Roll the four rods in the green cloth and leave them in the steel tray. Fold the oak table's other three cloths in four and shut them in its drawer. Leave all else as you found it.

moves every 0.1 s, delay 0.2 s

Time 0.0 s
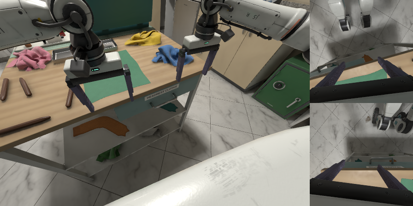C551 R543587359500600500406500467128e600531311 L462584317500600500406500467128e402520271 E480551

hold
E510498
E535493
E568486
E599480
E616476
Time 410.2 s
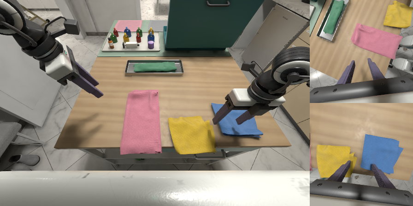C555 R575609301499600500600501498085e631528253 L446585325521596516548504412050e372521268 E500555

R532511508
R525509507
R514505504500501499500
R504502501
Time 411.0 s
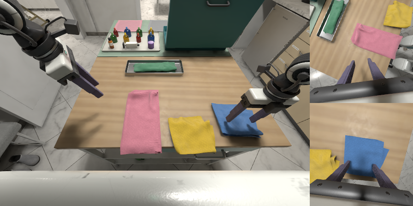C555 R590614305500600500600500496090e634532246 L446585324521596516548504412050e372521268 E500555

R502515502e500499502
R501517501e499499504
R501515501e499501504
R501512501e500503502
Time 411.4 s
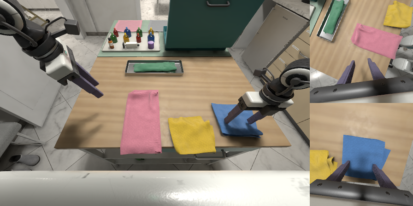C555 R591621305500600500600500496090e633532247 L446585325521596517548505412050e372521268 E500555

R501507500e500500500
hold
R500502500500500500500
R500502500
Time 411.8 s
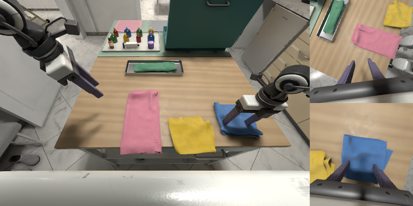C555 R591623306500600500600500496090e633532248 L446585324521596516548504412050e372521268 E500555

hold
hold
hold
hold
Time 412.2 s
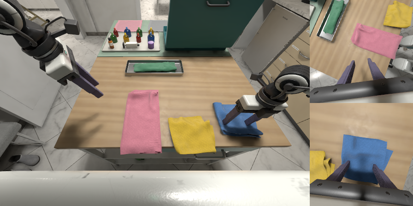C555 R591623306500600500600500496090e633532248 L446585325521596517548504412050e372521268 E500555

hold
R500501496
R500501491
R500502487500499500500
R500502485
R501502483
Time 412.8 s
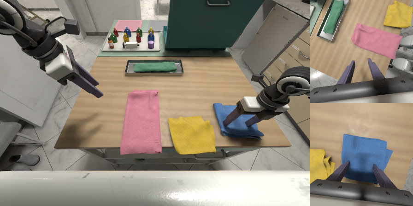C555 R591623303500600501600500496090e634533245 L446585324521596516548504412050e372521268 E500555

R500501482499499500500
R500501482
R500502482499499500500
R500502483
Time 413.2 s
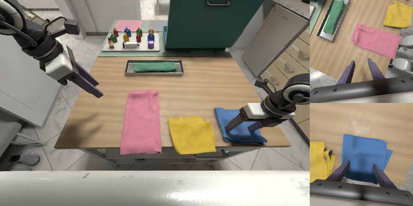C555 R591623296500600501600500498090e635535238 L446585324521596516548504412050e372521268 E500555

R500501485499499500500
R501501487
R501502490
R500502493
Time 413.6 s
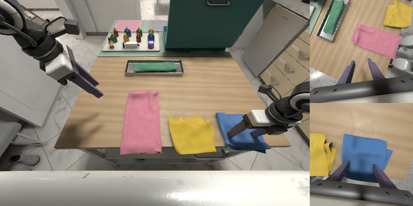C555 R591623290500600500600500499090e636537232 L446585324521596516548504412050e372521268 E500555

hold
hold
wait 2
R500495499
R500488499
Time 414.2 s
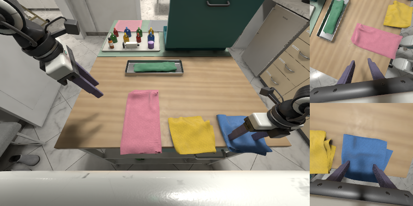C555 R591623288500600500600500499090e636537231 L446585324521596516548504412050e372521268 E500555

R500482501
R500480502500499500494
R500480502501497500500
R499479503502494500488
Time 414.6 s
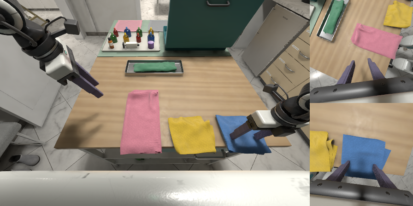C555 R591617289500600500600500499090e636537230 L446585324521596516548504412050e372521268 E500555

R497479504502491500500
R496478506503487499495
R496479507504484499500
R496480507504483499495
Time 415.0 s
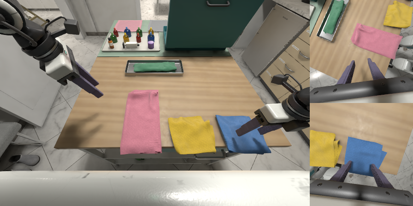C555 R590608290500600503599500510073e636537229 L446585325521596516548504412050e372521268 E500555

R496481507504483499500
R496482507505483499494
R496483507505483498500
R496484507504483498495
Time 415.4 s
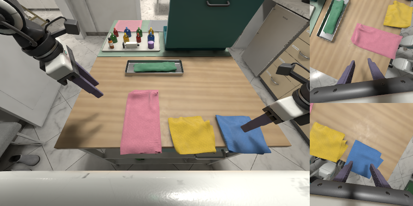C555 R589599293500600510593496535062e636536228 L446585324521596516548504412050e372521268 E500555

R495485507504483498500
R496485506505484497493
R497486505504486497500
R497488505503488498500
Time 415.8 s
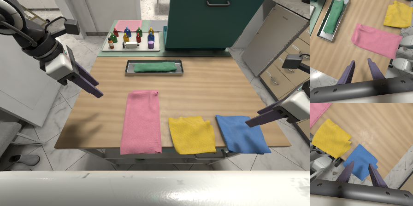C555 R587592296500599517581490558050e636535229 L446585324521596516548504412050e372521267 E500555

hold
R499498501500498500500
R500500500
hold
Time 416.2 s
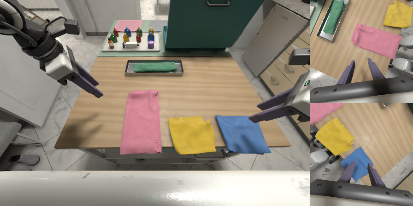C555 R586588298500598521571485568050e636535230 L446585324521596516548504412050e372521268 E500555

hold
B498500505
B495500514
B491500524
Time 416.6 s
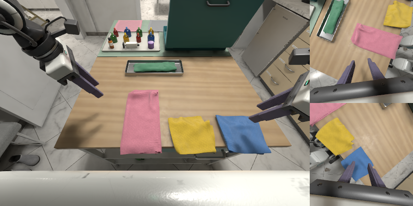C555 R586588298500598520571486569050e636535230 L446585324521596516548504412050e372521267 E500555

L499500499 B488500533
R499500500 B485499542
B482499551
B480499558
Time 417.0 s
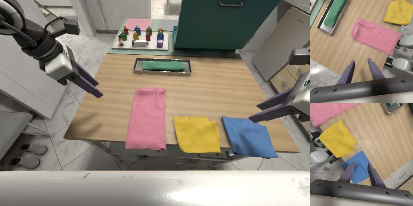C555 R586588298500598520571486569050e636535230 L446585324521596516548504412050e372521267 E500555

B477499564
L499500499 B475498569
R500499500 B474498573
B473498576
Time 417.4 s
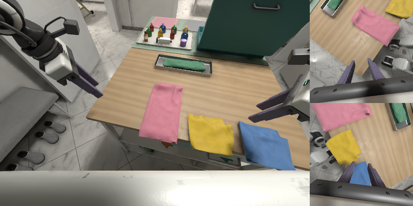C555 R586588298500598520571486569050e636535230 L446585324521596516548504412050e372521267 E500555

B472498578
R499500500 B472498578
B473498578
B474498576
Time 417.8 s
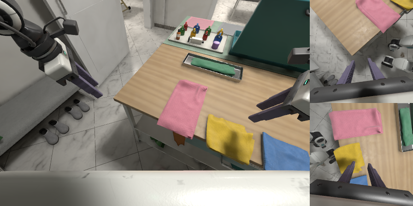C555 R585588298500598520571486569050e636534231 L446585324521596517548504412050e372522267 E500555

B474498572
B476499567
B478499562
R501500500 B480499556
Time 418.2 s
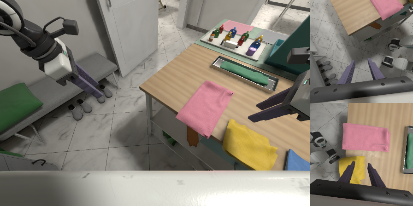C555 R585588298500598520571486569050e636534231 L446585324521596517548505412050e372522267 E500555

L501500501 B483499548
B486499540
B489499531
B493500521
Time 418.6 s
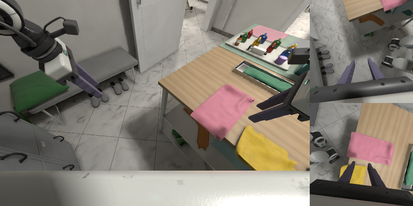C555 R586588298500598520571486569050e636535230 L446585324521596517548505412050e372521267 E500555

R501501500 L501500500 B496500511
R501501500 L501500501 B498500502
B497500492
B494500482
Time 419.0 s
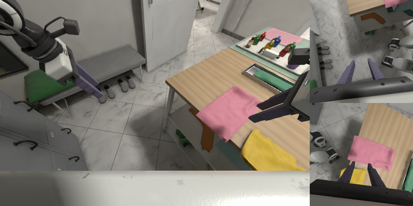C555 R586588298500598520571486569050e636535230 L446585324521596517548504412050e372521267 E500555

B490501472
R501499499 L501500500 B487501463
B484501454
R501500499 B481501447
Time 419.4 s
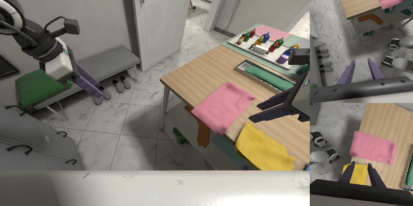C555 R586588298500598520571486569050e636535230 L446585325521596516548504412050e372521268 E500555

B478501440
B476501434
L501500500 B475501429
L501500500 B474502425
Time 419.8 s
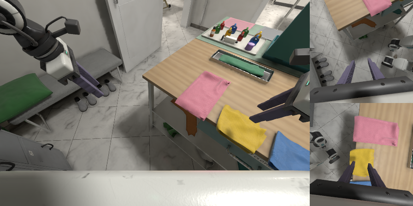C555 R586588298500598521571486569050e636535229 L446585325521596516548504412050e372521268 E500555

R500500500500501500500 B473502423
B472502422
R500500499 B472502422
B473502423
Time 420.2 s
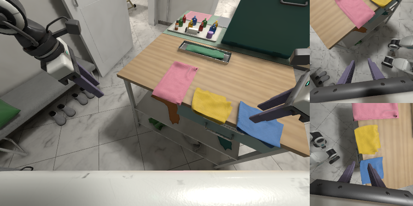C555 R586588298500598521572486568050e636535229 L447585325521596516548504412050e373521268 E500555

B474502426
B475502429
B477502434
B479501440
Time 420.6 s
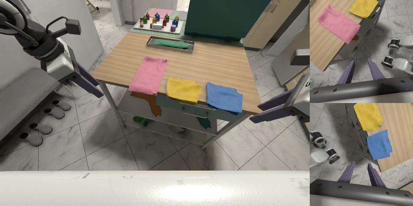C555 R586588298500598521572486568050e636535229 L447585325521596516548504412050e373521268 E500555

R499500501 B482501448
B484500455
L499500500 B487500464
B490500473
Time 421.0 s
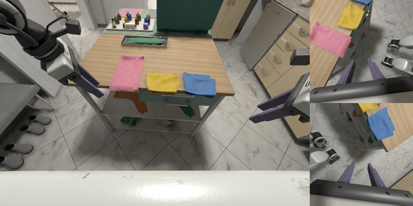C555 R586588298500598521572486568050e636535229 L447585325521596516548504412050e373521268 E500555

R500500501 L499500500 B494500483
R499500502500499499500 B498500492
hold
hold
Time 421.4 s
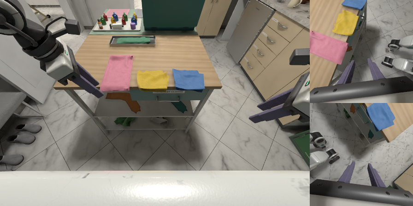C555 R586588298500598521571485568050e636535230 L446585325521596517548505412050e372521268 E500555

L499500500
hold
hold
hold
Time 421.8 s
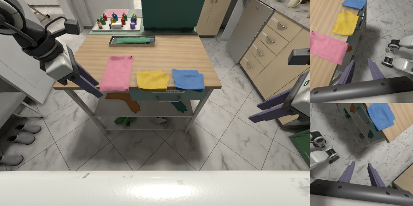C555 R586588298500598521571485569050e636535230 L446585325521596516548504412050e372521268 E500555

R500503500 L500503500
R500508500e500508500 L500508500e500508500
R500515500e500516500 L500515500e500516500
R500520500e500520500 L500520500e500520500
R500525500e500521499 L500525500e500521500
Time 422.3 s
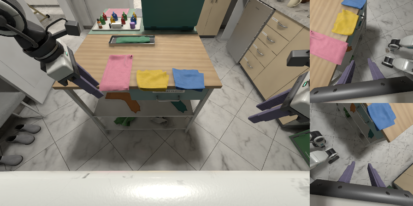C555 R586588298501598521571485569050e636535230 L446586324521596516548504412050e372522268 E500555

R500525500e500521499 L500525500e500522500
R500521500e500520500 L500521500e500521500
R500519500e500520500 L500519500e500520500
R500519500e500520500 L500519500e500520500
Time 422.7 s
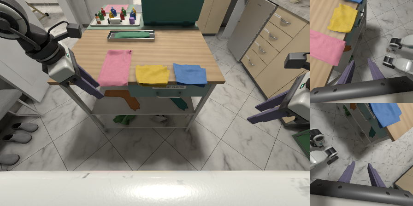C555 R586590298501598521571485569050e636535230 L446587325521596516548504412050e372522268 E500555

R500519500e500520500 L500519500e500520500
R500519500e500520500 L500519500e500520500
R500520500e500520500 L500520500e500520500
R500520500e500520500 L500520500e500520500
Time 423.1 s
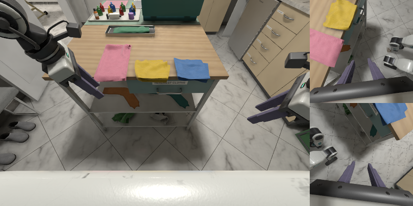C555 R586590298501598521571485569050e636535230 L446587325521596516548504412050e372522268 E500555

R500520500e500520500 L500520500e500520500
R500519500e500520500 L500520500e500520500
R500517500e500520501 L500517500e500519500
R500511500e500517501 L500511500e500515499
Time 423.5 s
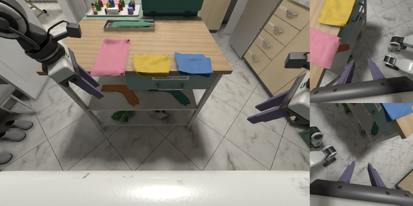C555 R586590298500598521571485569050e636535230 L446587325521596516548504412050e372522268 E500555

hold
hold
R500501500
hold
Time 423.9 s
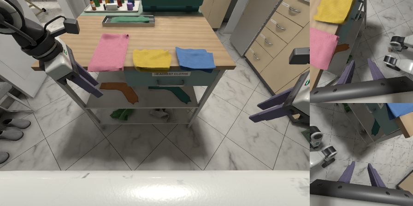C555 R586587298500598521571485569050e636535230 L446585325521596517548505412050e372521268 E500555

hold
R490503507502497500500
R480505515503493500497
R474506521504490499500
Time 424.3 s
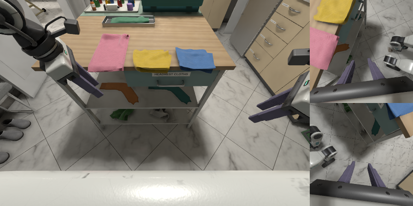C555 R584588299500598522570484570050e636534232 L446585325521596517548505412050e372521268 E500555

R470507524506489499500
R466507525507488499500
R464508527507487499497
R463509529507487498500e485488540
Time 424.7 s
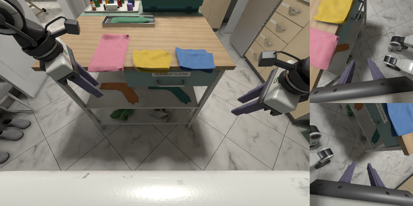C555 R571591310498596529557477579047e633529246 L446585325521596516548505412050e372521268 E500555

R462509530507487498500e482488540
R462509530508486498500
R464510530509487498496
R466510529509488498500 L500500500
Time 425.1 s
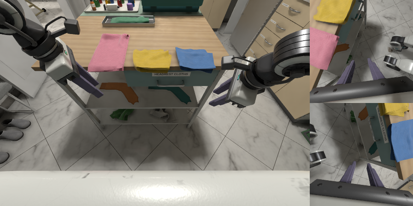C555 R555595323495592538539467586044e626525265 L446585325521596516548505412050e372521268 E500555

R469510527508489497500
R472511526509490497500
R473512526510491498497
R474514526510491498500
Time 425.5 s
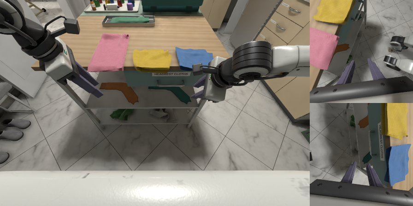C555 R541600335492587548522454586040e616526278 L446585325521596517548505412050e372521268 E500555

R474516526510491497500e478509521
R476515525511492497500e478509519
R478514524511493497497
R482512520509494497500
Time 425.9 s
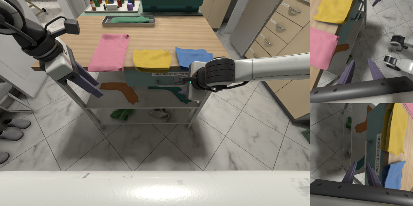C555 R529607347489579560508441580037e606531288 L446585325521596516548504412050e372521268 E500555

R486510515506495498500
R493505508504497499500
hold
R500500500
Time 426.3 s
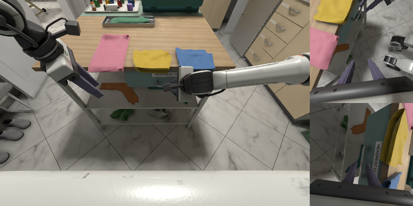C555 R523612354487574566500433574034e600535292 L446586324521596516548504412050e372521268 E500555

hold
R500501501
R500505505
R499510509
R498513512
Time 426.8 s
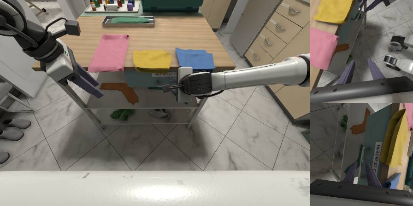C555 R523612355487573567500433574034e600536293 L446586325521596516548504412050e372521268 E500555

R497514513
R497513512
R498511509
R499506505
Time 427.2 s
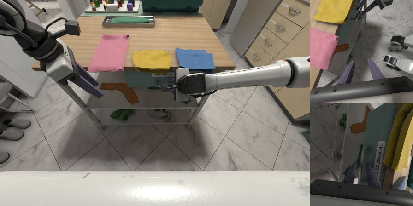C555 R522618360487573567500433574034e597540294 L446586325521596516548504412050e372521268 E500555

hold
hold
R500500500
R500500500500500500466
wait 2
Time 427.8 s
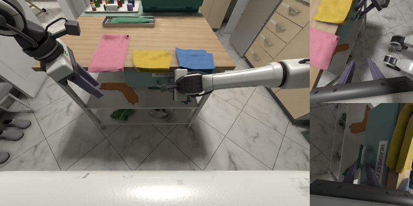C555 R522620361487573567500433574034e596541295 L446586325521596516548504412050e372521268 E500555

hold
hold
hold
hold
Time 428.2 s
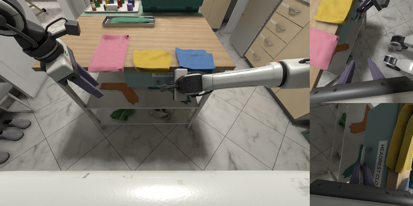C555 R522620361487573567500433574012e596541295 L446586325521596516548504412050e372521268 E500555

hold
R500501496
R500501491
R500501486499501500500
R500501483
R500501482498500500500e502498499
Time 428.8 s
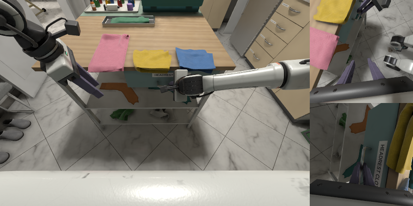C555 R522620359487573567500433574012e597541294 L446586324521596516548504412050e372521267 E500555

R500501481497500501500e502495499
R500501480497500501500e503498498
R500501479497500501500
R500501479496500500500
